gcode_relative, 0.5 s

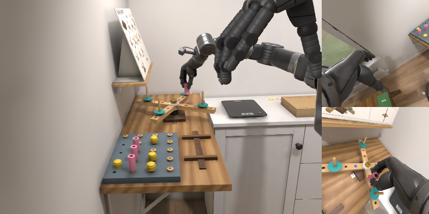R 471 -528 185, 7 4 -100, 51 -86 0, 16, tips 15 32 124, 23 64 125, 6 63 125, -10 43 56, -22 42 51. L 365 328 443, 0 0 -100, -100 0 0, 96, tips 15 12 123, 21 -106 124, 4 -106 125, -13 -107 122, -28 -104 102. Base. Camera 472 685 526, 10 -93 -34, -100 -8 -5

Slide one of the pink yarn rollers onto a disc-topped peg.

T1 G91 G1 X-15.5 Y-114.7 Z22.8 A-0.2 B-0.3 C-3.3 S1.6
T2 G91 G1 X-0.3 Y-0.3 Z0.2
